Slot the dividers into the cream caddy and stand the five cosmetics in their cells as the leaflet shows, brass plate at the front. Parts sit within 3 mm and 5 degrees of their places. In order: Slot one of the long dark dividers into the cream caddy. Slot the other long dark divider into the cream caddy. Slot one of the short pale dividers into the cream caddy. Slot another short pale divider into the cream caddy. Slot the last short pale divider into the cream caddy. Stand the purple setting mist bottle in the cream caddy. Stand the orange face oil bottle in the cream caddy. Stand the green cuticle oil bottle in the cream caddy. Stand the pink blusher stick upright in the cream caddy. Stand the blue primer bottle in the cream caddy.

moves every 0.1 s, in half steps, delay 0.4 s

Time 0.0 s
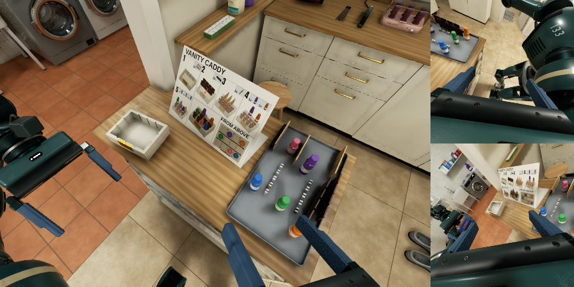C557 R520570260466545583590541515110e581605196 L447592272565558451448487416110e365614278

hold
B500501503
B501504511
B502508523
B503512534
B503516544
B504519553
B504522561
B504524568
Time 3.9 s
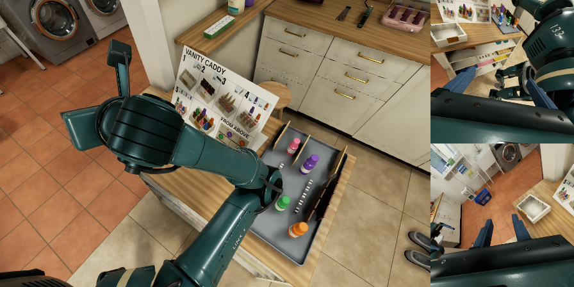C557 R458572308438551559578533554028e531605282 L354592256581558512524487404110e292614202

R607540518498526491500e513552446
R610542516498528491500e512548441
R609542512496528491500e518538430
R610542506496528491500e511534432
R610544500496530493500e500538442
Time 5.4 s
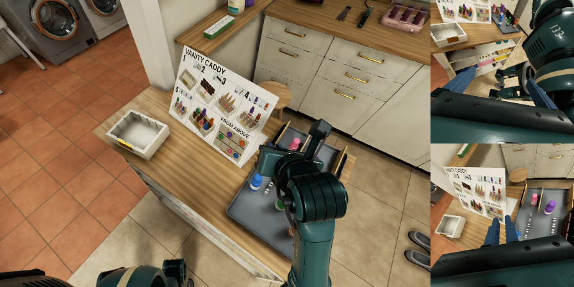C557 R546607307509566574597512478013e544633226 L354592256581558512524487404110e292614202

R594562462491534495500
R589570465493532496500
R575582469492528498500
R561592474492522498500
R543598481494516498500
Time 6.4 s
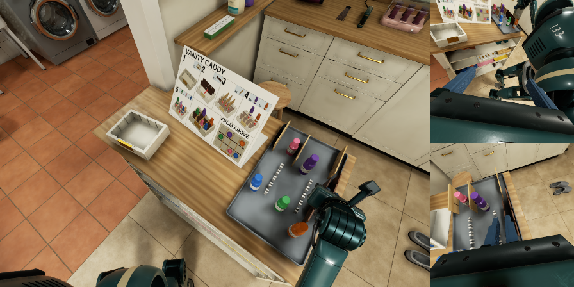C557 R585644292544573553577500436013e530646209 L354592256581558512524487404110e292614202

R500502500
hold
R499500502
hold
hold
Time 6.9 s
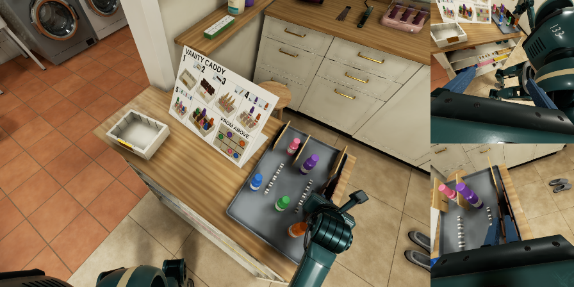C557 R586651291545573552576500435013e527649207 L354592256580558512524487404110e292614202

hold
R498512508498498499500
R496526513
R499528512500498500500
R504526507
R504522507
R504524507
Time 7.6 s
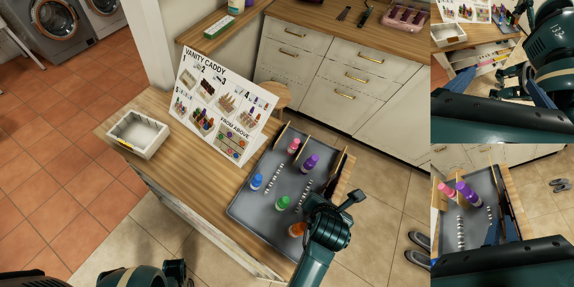C557 R585654293544573552577499436013e526649208 L354592256580558512524487404110e292614202

R505522505
R505518504
R503510503
R501504502
hold
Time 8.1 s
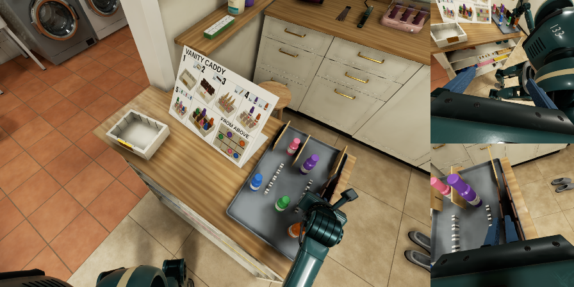C557 R586660295544573552577500436013e525650208 L354592256580558512524487404110e292614202

R500500500
hold
hold
R500500500500500500487
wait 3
R500486500
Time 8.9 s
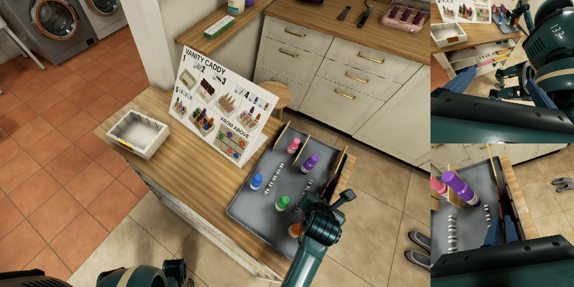C557 R587661296544573552577500436013e525650209 L354592256580558512524487404110e292614202

R500462500
R498434501
R493412502500498500500
R479402507499494502500
R463406514498488501500
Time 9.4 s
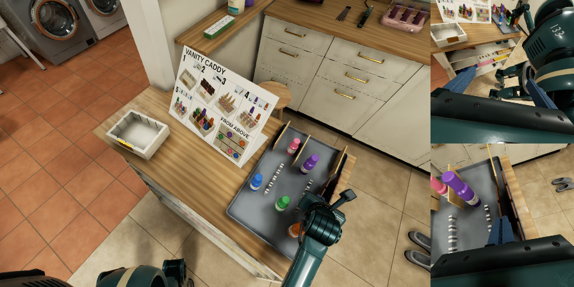C557 R587659295544573552577500436003e526649209 L354592256580558512524487404110e292614202

R442420523498482499500
R419440529500476500500
R405462534500472500500
R398484538499470502500
R395500539499470502500
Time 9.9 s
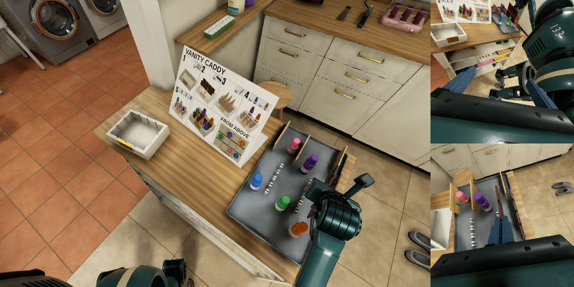C557 R580635298540574555581499441003e536641214 L354592256580558512524487404110e292614202

R394506537499470502500
R392508536499468502500
R392510536499468502500
R394512537501470502500
R394510539502468501500
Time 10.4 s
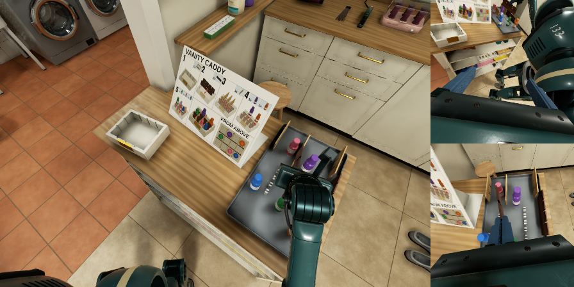C557 R554629307525574563593499464003e538640219 L354592256580558512524487404110e292614202

R394510539500468500500
R395510541499468502500
R396510543499468502500e511480555
R398510544499468502500
R398510546502468501500
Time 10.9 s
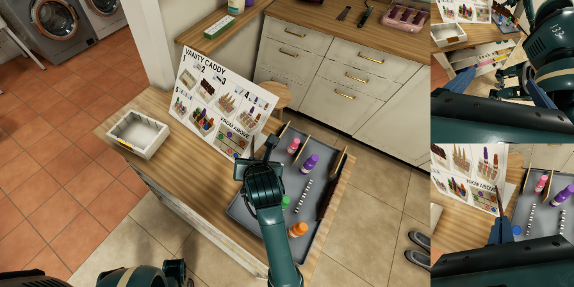C557 R524632317505574567600499493003e541637226 L354592256580558512524487404110e292614202

R399510550502468501500
R400508553499468502500e481496582
R402508553499468502500e460514584
R401510555501468502500e446522580
R403510558502466501500e438522578
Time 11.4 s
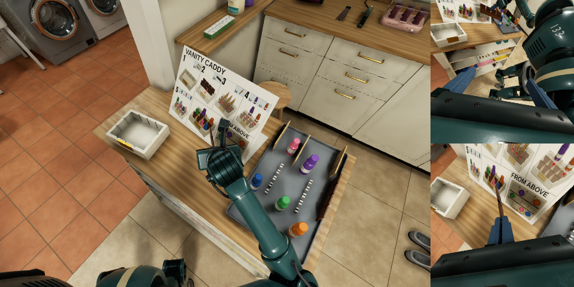C557 R496635329486575565597499522003e543630244 L354592256580558512524487404110e292614202

R405508558502466501500
R405508558500468500500
R404510560500468500500
R406510561502468501500
R408510561502468501500
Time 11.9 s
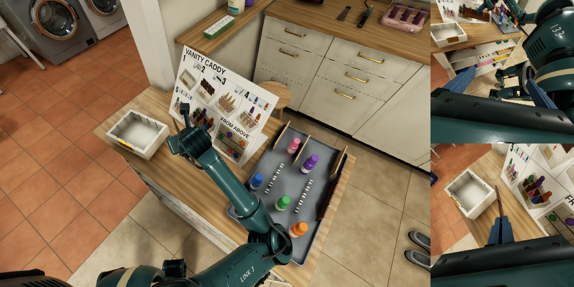C557 R467638345465575555585500553003e529634266 L354592256580558512524487404110e292614202

R407508559502468501500
R409508557500468500500
R414508555500470500500
R426508548502476501500
R449506533502484501500
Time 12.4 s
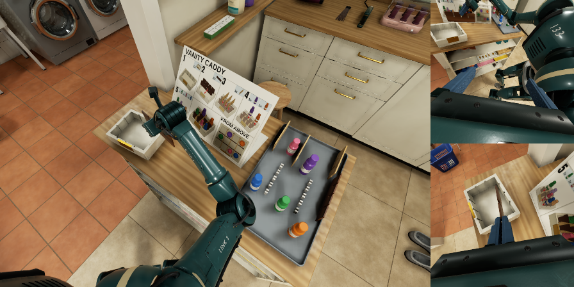C557 R444641360451576544567500574003e509632284 L354592256580558512524487404110e292614202

R470502519502490501500
R487500509
hold
R499500502
hold
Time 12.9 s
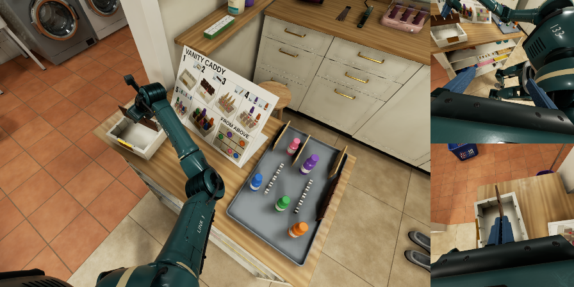C557 R425643372443576531548500588003e493626294 L354592256580558512524487404110e292614202

hold
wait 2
R498514499
R498526499498498499500
R500526500
R500518500
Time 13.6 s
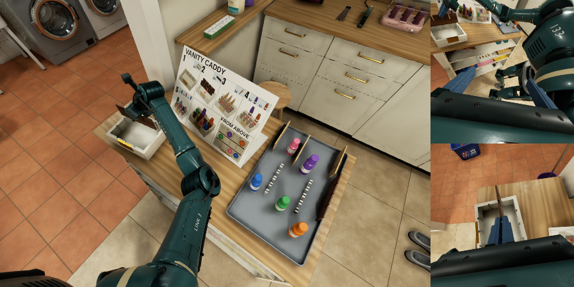C557 R425643372443576531548500588003e492626294 L354592256580558512524487404110e292614202

R500514500
R500508500
R498504501
R498504501
R498504501501500502500e495510496
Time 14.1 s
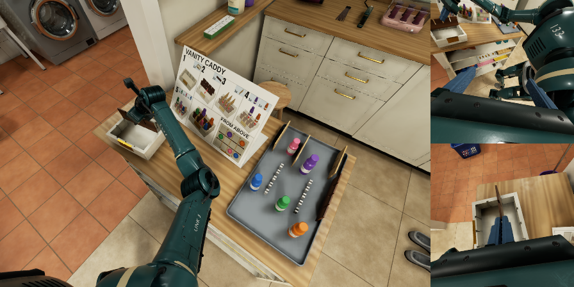C557 R425649372443576530547501588003e492627293 L354592256580558512524487404110e292614202

R500508500503500505500
R501516498503500505500
R501524498503500505500
R500534500
R500542500
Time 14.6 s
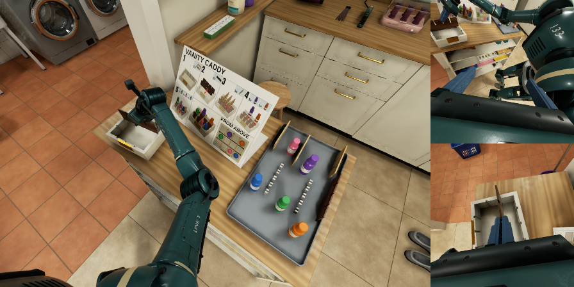C557 R425650372441575531547501588003e492629292 L354592256580558512524487404110e292614202

R500534500
R500522500
R500510500
hold
hold
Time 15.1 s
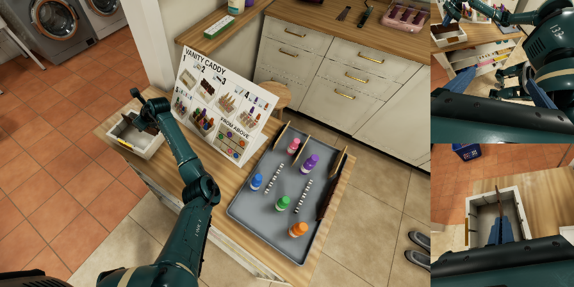C557 R425659372440573532547501588003e492633289 L354592256580558512524487404110e292614202

R500500500498500499514
hold
hold
R500500500
R500486500
R500462500
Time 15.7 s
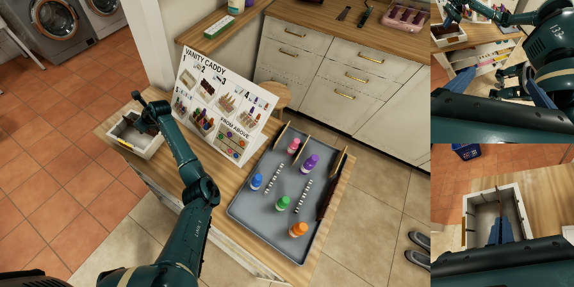C557 R425660372440573532547501588009e492633289 L354592256580558512524487404110e292614202

R512440495502504501500
R531430486502510501500
R557444476499516502500
R580474466501522502500e567522461
R592496460501526502500
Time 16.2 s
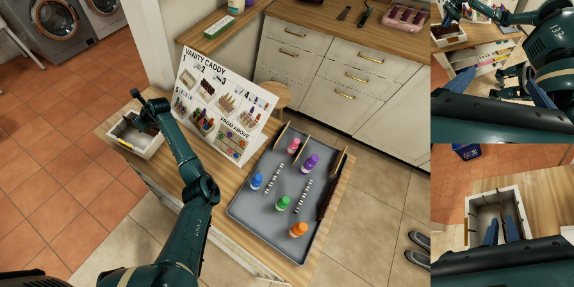C557 R425654372440573532548501588017e494631290 L354592256581558512524487404110e292614202

R597502457501528504500
R597504457501530504500
R599504457501530502500
R599502459501528502500e569506426
R599504457501528502500
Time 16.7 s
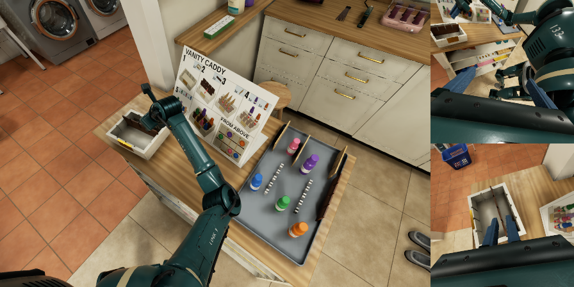C557 R447645362447571546566501575017e513636279 L354592256581558512524487404110e292614202

R599504457504528501500
R599504457504528501500
R599504457501528502500
R599504457502528501500e545482415
R599502457502530501500
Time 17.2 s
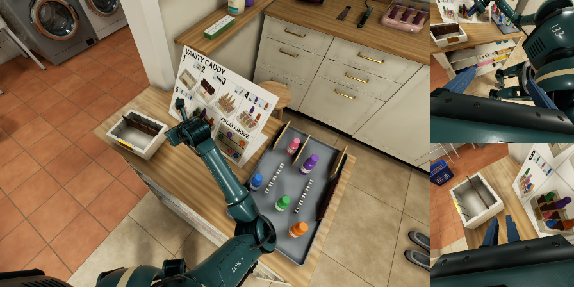C557 R472645351459569559583501556017e533636258 L354592256581558512524487404110e293614202

R602502456502530501500
R602504456504530501500
R602504456504530501500
R604504457502530499500
R604504457502530499500
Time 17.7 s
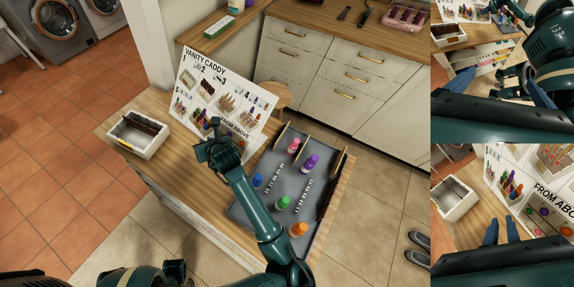C557 R499645339476567570595501532017e544631234 L354592256581558512524487404110e292614202

R604506455502530501500
R605506453502530501500
R605506453502530499500
R605506453502530499500
R603504452502530499500
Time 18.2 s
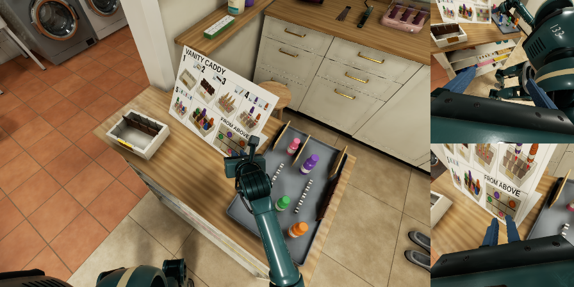C557 R526645327496564577600500505017e540637214 L354592256581558512524487404110e292614202

R603504452502530499500
R601504452504530499500
R601504452504530499500
R601502452502530499500
R601502452502530499500
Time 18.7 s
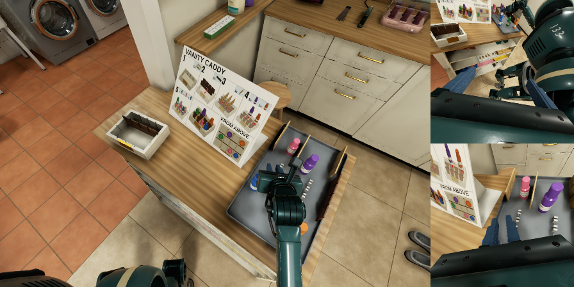C557 R557646313519562576597500475017e533641202 L354592256581558512524487404110e292614202

R598506453503530497500
R592508455503528497500
R570514466501520498500
R538524482501512498500
R514524494
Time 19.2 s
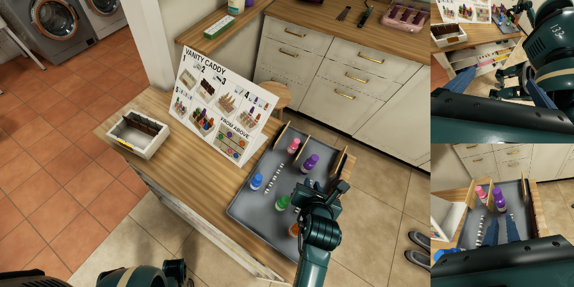C557 R582647301538559571588501452017e530642199 L354592256581558512524487404110e292614202

R503516497
hold
R500500500
hold
hold
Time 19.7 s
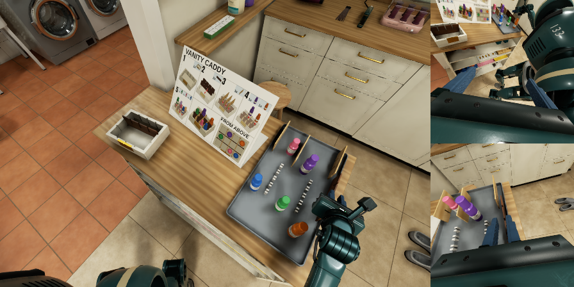C557 R595652295548557566581500441017e528644199 L354592256581558512524487404110e292614202

hold
Re492516514
Re482530528
Re482526526
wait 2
R505516505
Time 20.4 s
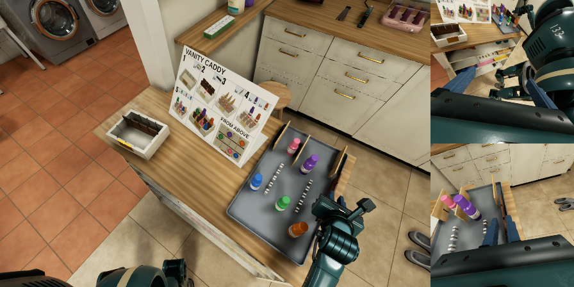C557 R595652295548557566581500441017e526647202 L354592256580558512524487404110e292614202

R507530510
R509536511
R509532511
R507528510
R506522508
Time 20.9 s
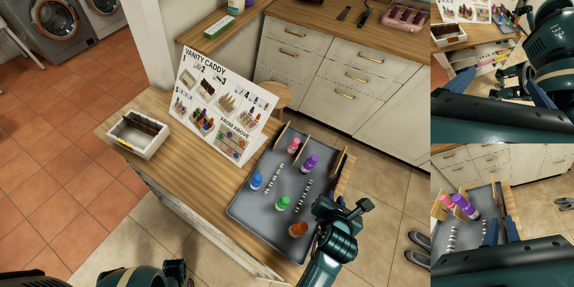C557 R596655296548558566581500441017e525649204 L354592256580558512524487404110e292614202

R503514505
hold
hold
R500500500
hold
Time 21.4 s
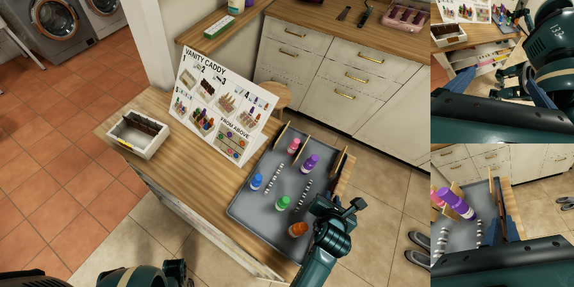C557 R597662298548557566581500441017e524650206 L354592256580558512524487404110e292614202

hold
R500500500500500500483
hold
hold
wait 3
R500486500
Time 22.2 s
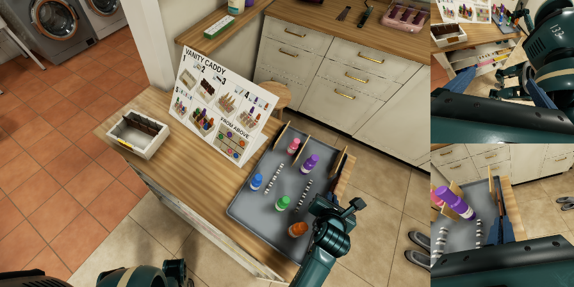C557 R597662298548557566581500441004e524650206 L354592256580558512524487404110e292614202

R500460500
R498430501
R493408502500498500500
R484400506500494500500
R470400512500492500500
R453408520500486500500
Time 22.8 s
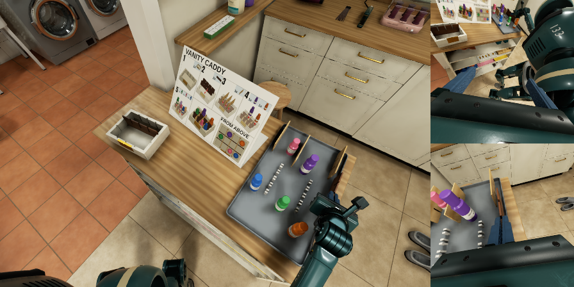C557 R597656298548557566581500441003e527648206 L354592256580558512524487404110e292614202

R432422529500480500500
R415442536499476502500
R404462539499474502500
R395480541500470500500
R392494542500470500500
